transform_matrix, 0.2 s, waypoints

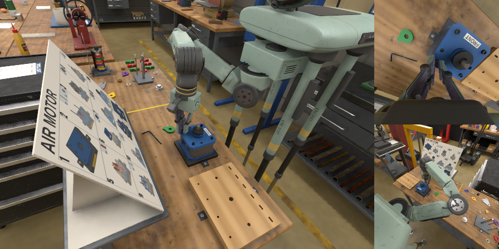R 561 53 80, -1 0 -100, -52 85 0, 8. Base. Camera 812 504 524, -39 -66 -64, -89 46 7
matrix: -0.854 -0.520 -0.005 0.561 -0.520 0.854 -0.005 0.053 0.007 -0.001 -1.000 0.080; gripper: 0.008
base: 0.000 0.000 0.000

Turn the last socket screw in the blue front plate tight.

matrix: -1.000 -0.003 0.001 0.564 -0.003 1.000 -0.004 0.050 -0.001 -0.004 -1.000 0.080; gripper: 0.005
